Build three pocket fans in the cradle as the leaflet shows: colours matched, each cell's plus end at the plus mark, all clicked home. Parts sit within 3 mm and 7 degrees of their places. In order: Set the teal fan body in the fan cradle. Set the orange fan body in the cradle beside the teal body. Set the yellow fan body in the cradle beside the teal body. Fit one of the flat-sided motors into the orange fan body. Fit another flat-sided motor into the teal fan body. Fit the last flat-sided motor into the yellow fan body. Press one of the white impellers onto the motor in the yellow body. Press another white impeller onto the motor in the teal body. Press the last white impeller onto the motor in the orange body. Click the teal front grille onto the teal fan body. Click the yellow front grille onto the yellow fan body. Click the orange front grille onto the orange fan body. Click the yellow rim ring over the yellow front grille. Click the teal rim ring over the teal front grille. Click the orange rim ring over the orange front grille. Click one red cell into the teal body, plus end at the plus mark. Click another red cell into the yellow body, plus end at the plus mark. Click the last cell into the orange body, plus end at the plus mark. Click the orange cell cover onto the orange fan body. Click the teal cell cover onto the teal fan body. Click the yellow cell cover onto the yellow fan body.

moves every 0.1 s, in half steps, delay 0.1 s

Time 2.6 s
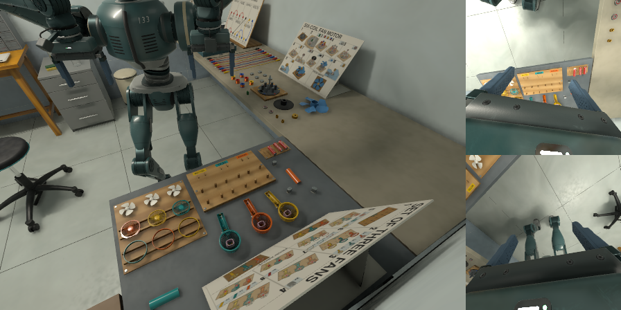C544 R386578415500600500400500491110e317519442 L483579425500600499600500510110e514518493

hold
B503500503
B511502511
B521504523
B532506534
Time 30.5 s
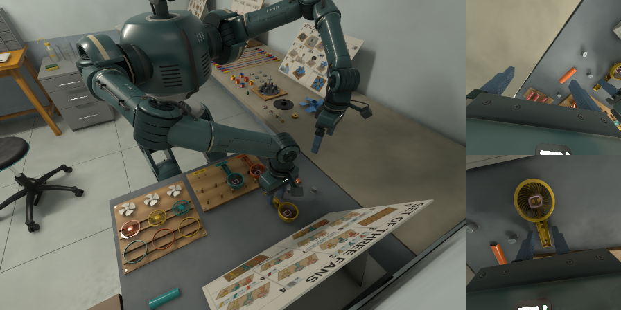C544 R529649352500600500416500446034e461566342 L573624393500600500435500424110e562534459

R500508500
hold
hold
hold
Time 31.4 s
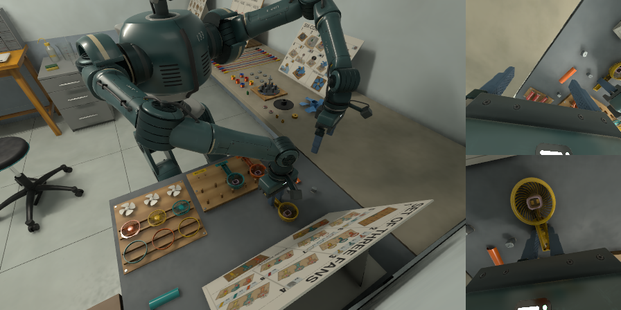C544 R529650352500600500416500446020e461567342 L573624393500600500435500424110e562533458

hold
R500488500
R498466501
R485450505500502500500
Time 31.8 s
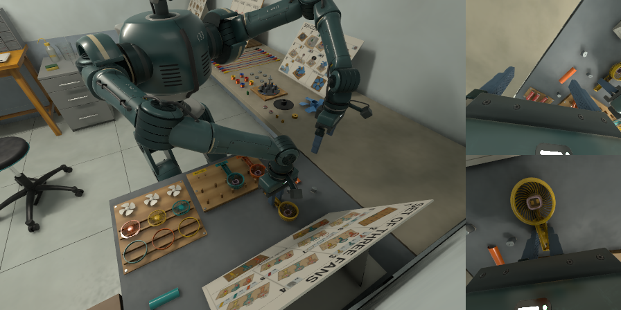C544 R529649352500600500416500446019e461566342 L573624393500600500435500424110e562533458

R460448513
R435456521503504501500
R418472527
R409486530501504502500e443462468
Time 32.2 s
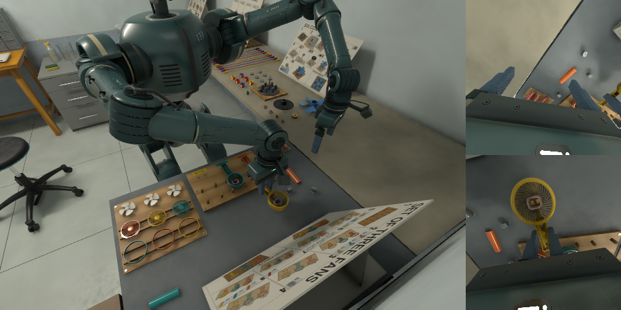C544 R516638356500600500415500448019e450556334 L573624393500600500435500424110e562533458

R406496533e444470472
R405500532501504502500e446474476
R405500532
R406500533503504501500
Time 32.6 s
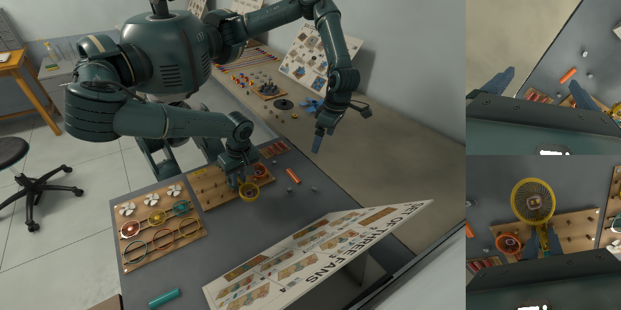C544 R496637363500600500413500450019e438549329 L573624393500600500435500424110e562534459

R405502532
R413506529501504502500
R429510526
R447512520500504500500
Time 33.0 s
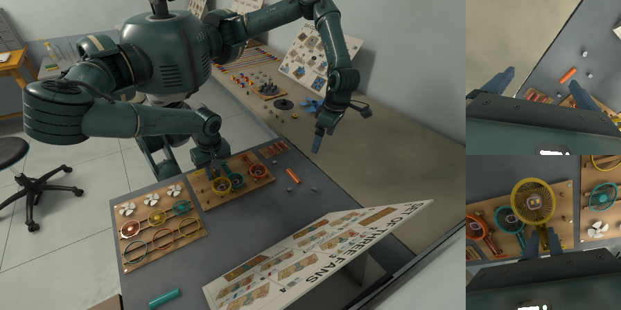C544 R479638369500600500412500453019e430548326 L573624393500600500435500424110e562534459

R466514511
R483514506501502502500
R494510502
hold
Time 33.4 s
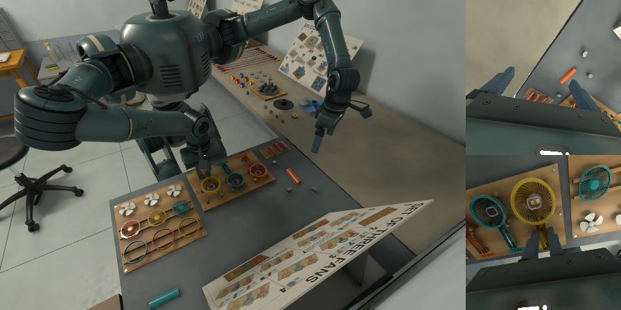C544 R472641371499600500411500454019e427550324 L573624393500600500435500424110e562534459

hold
hold
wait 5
R500508500e504498501
R500514500499502498500
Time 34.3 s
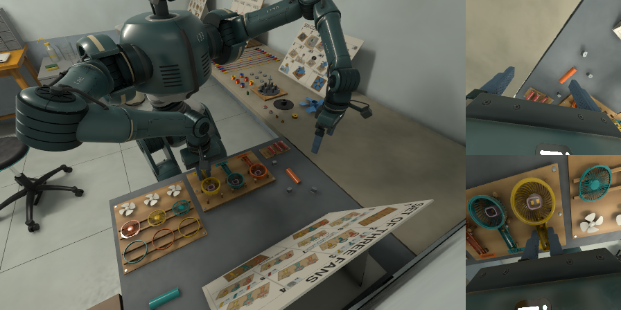C544 R473641371499600500411500454019e427550324 L573624393500600500435500424110e562534459

R502518499
R500522500
R500520500
R500514500
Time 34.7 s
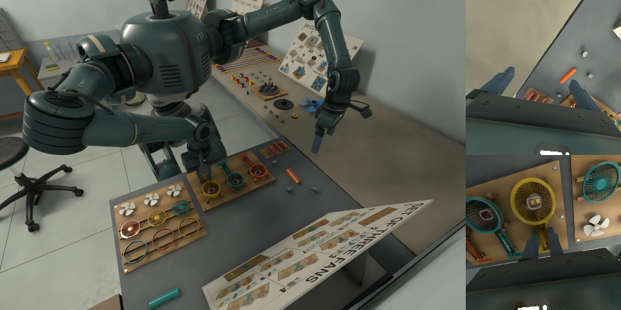C544 R473646371500600500411500455019e428552325 L573624393500600500435500424110e562534459

R500510500
hold
R500502500
hold
hold
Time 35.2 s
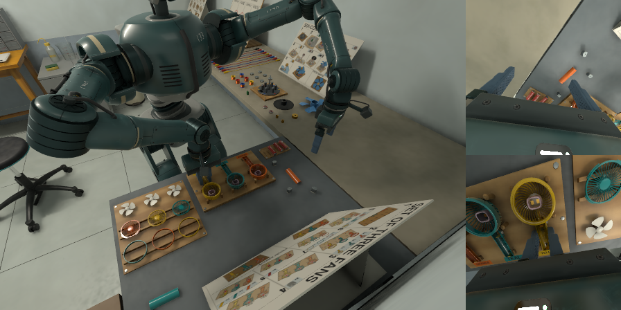C544 R473648371500600500411500455019e429554324 L573624393500600500435500424110e562534459

R500500500501500502513 L500500500500500500460
L500500500500500500460
L500500500500500500460
L500500500500500500460
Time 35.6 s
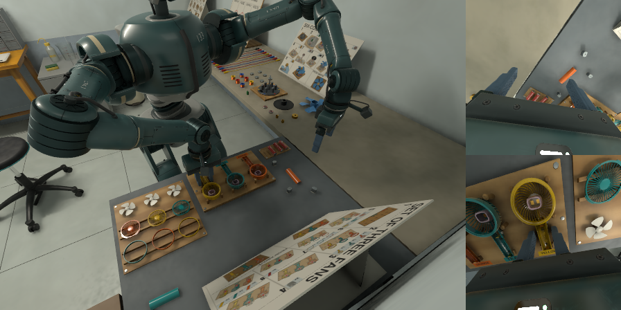C544 R473648371500600500411499455032e429554325 L573624393500600500435500424095e562534459

L500500500500500500460
L500500500500500500460
L500500500500500500460
L500500500500500500460
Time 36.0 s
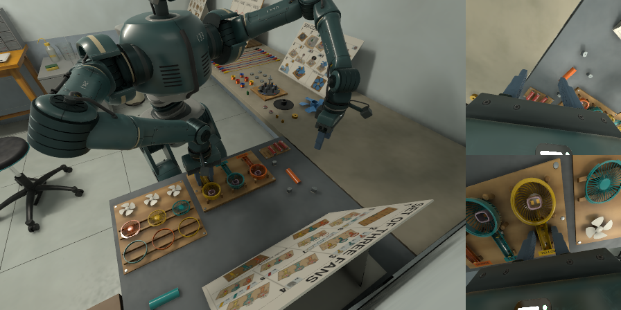C544 R473648371499600500411499455032e429554325 L573624393500600500435500424059e562534459

L500500500500500500465
hold
hold
hold
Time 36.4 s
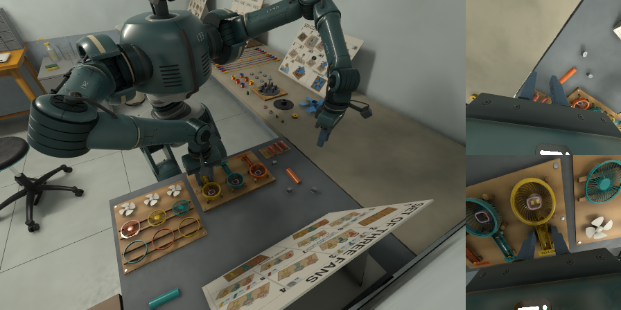C544 R473648371499600500411499455032e429554325 L573624393500600500435500424023e562534459

hold
hold
R500490500 L497504491
R500470500 L491514472e503522478
R488456489500504500500 L484524453e504538463
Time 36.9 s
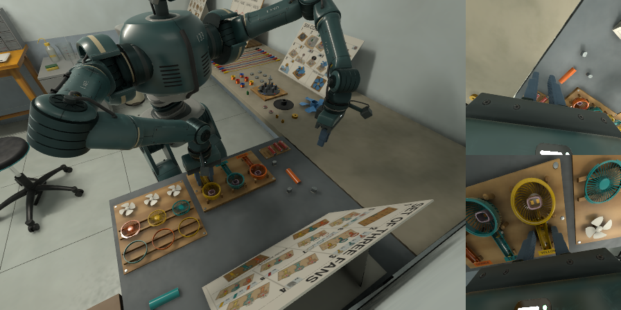C544 R473647371499600500411499455032e429553325 L573624392500600500435500424019e562534458

R468456468500510500500 L479532437e500548449
R454464450500516500500 L474536429e498562442
R444472439500518500500e381504491 L472540423e494570437
R440476434500518500500e366528496 L475542426e483560436
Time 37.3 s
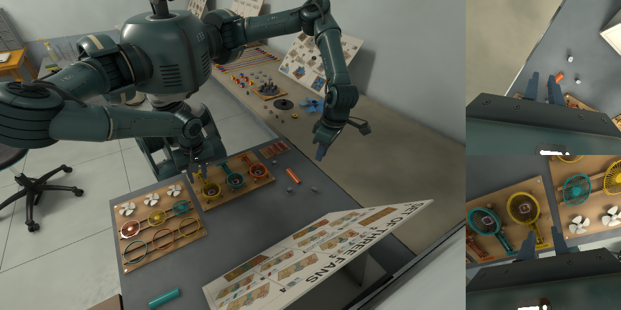C544 R465637363500600500407500463032e409548322 L568632377500600500435500424019e562549444

R437478432500518500500e368532508 L479538437
R436480433498518501500 L485530454
R438480434498518501500e385524530 L491522473
R438480434499518503500e398532536 L496516487
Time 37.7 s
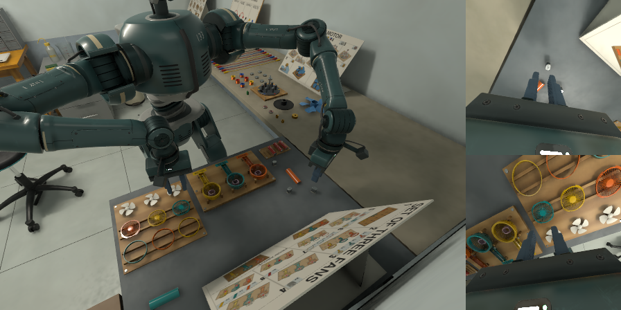C544 R451632348501600500403501476032e381554326 L564639365500600500435500424019e557556434

R437480430499518503500e408528541 L498508494
R441484435498518501500e423520542
R448488446498518501500
R461496458501518502500
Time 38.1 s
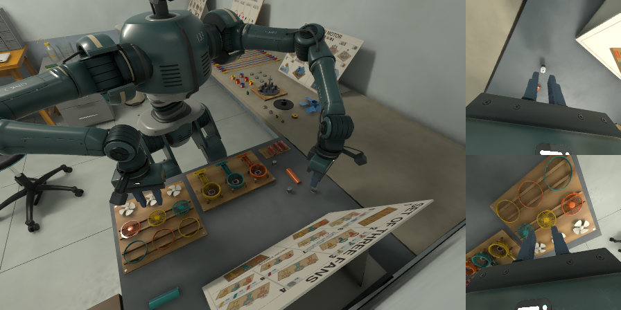C544 R439628336500600500401500488032e366558333 L563641363500600500435500424019e557557433

R473504471501516502500 L502500499
R486506484498512501500
R496502493498506501500
hold
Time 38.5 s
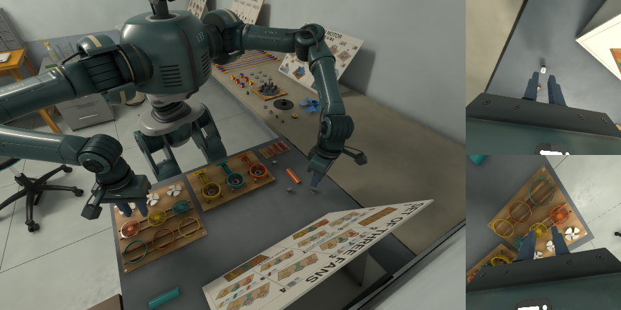C544 R433628329500600500400500500032e360561338 L563641363500600500435500424019e557557433

R500500500
hold
hold
L504510499500492500500
L508522497500486500500
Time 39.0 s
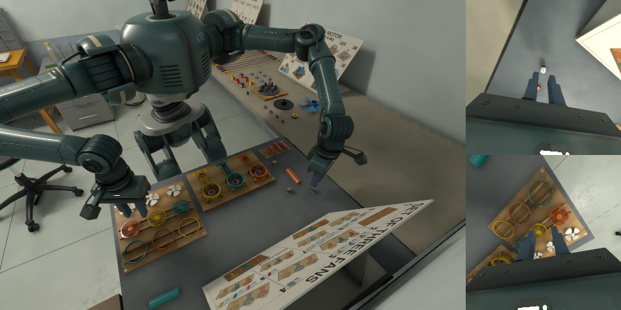C544 R433628329500600500400500500032e360561338 L564641363500600500435500424019e557557433

L506528498500488500500
L501526497500494500500
L501518497
L500512500
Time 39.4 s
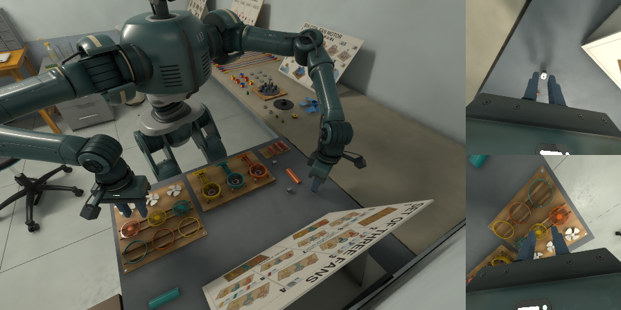C544 R433628329500600500400500500032e360561338 L565646363500600500441500419019e556560431

L500508500
L500504500
hold
L500500500
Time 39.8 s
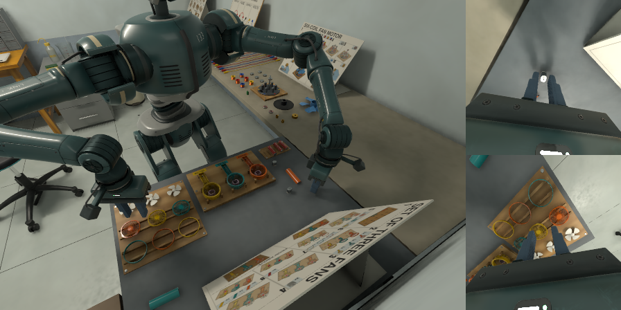C544 R433628329500600500400500500032e360561338 L565648363500600500441500419019e556562431

hold
hold
L500500500500500500481
hold
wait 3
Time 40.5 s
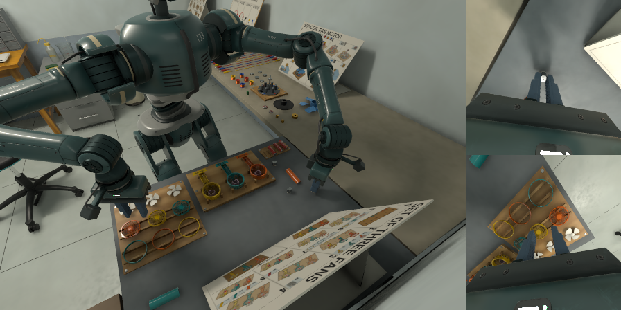C544 R433628329500600500400500500032e360561338 L565648363500600500441500419011e556562431

hold
L500488500
L500466500
L487450504500492500500
L463446515500482500500
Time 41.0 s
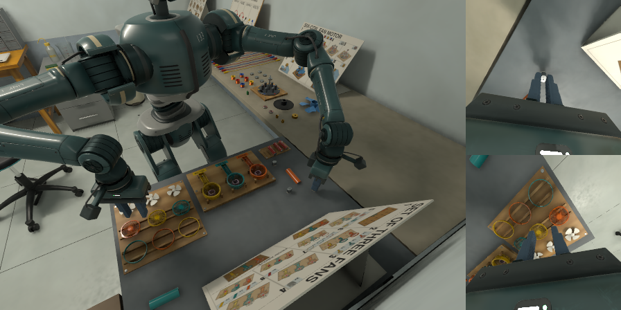C544 R433628329500600500400500500032e360561338 L565645363500600500441500419011e557560432

L440456522503468501500
L421472528503452501500
L410486534503444501500
L408494535501444502500
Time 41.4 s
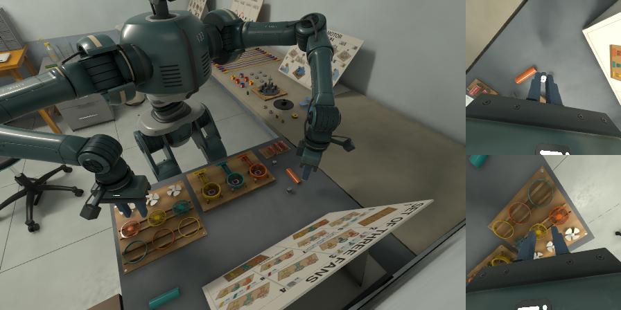C544 R433628329500600500400500500032e360561338 L552635367500600500462500407011e558549435

L406500533501442502500e482458491
L406504535503442501500e484472489
L413506531503442501500e490492489
L430510525500442500500e489494487
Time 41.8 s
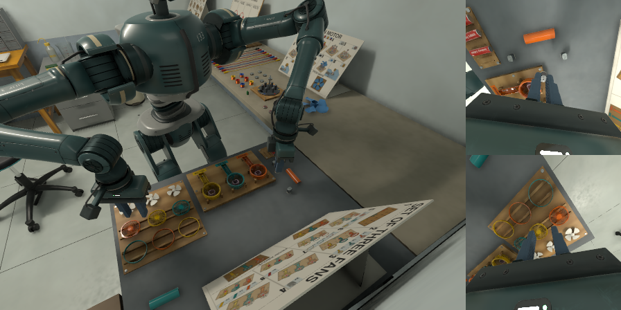C544 R433628329500600500400500500032e360561337 L532635374500600500505500400011e555541435

L449512519500448500500
L468514511503460501500
L483512506503474501500
L494510502500488500500
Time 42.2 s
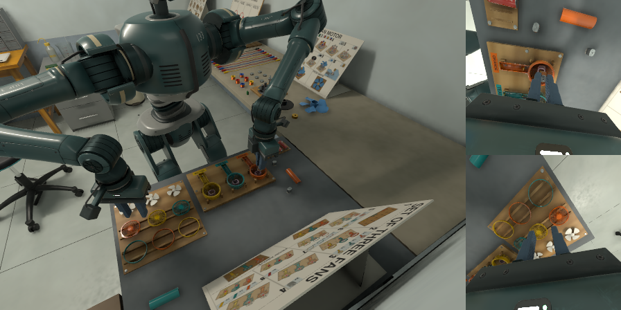C544 R433628329500600500400500500032e360561337 L520638378500600500541500409011e552540432

L498504501
hold
hold
hold
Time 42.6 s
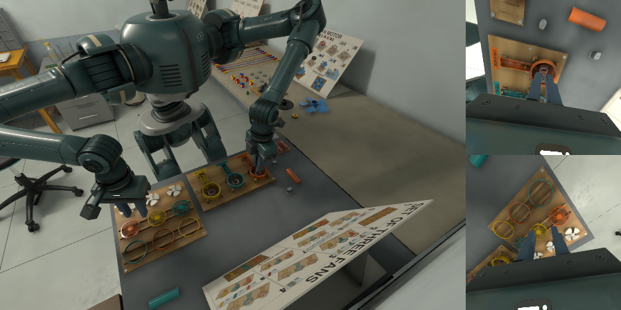C544 R433628329500600500400500500032e360561337 L519639379500600500546500411011e552540431

hold
L500500500500498500500
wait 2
L502502499
L502504499
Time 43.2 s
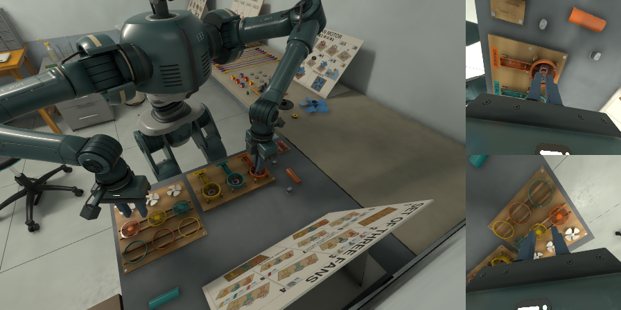C544 R433628329500600500400500500032e360561337 L519639379500600500546500411011e552540431

L500510500
L500516500
L500514500
L500508500
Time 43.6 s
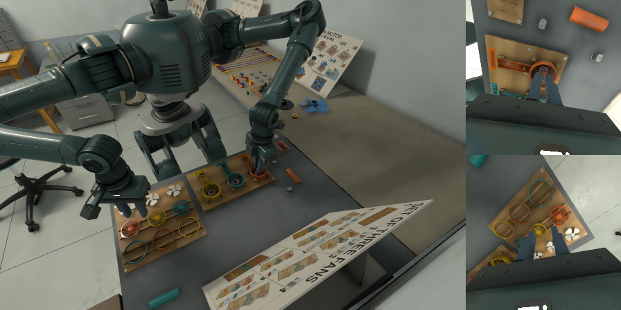C544 R433628329500600500400500500032e360561337 L519641379500600500547500411011e552541430

L501504502
hold
hold
L500500500
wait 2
L500506500
